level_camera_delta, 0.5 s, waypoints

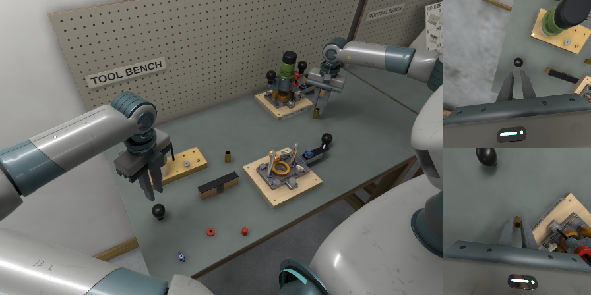R 389 722 921, 0 100 0, -86 0 51, 21. L -174 614 442, -1 100 0, 56 1 83, 20. Base. Camera 761, 0 71 70, 100 0 0

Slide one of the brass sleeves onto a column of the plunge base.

R488474479500491500479 L500500500500500500500 B500500500
